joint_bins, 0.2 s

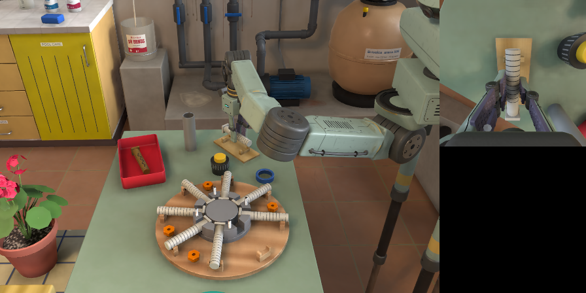R joints -33 106 82 110 72 91 -30, 635 -192 57, 0 0 -100, 76 65 0, 20. Torso joints 608. Base. Camera 626 929 775, 5 -83 -56, -100 -4 -2

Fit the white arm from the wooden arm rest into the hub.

121 132 120 128 121 134 132 26 128 128 128 128
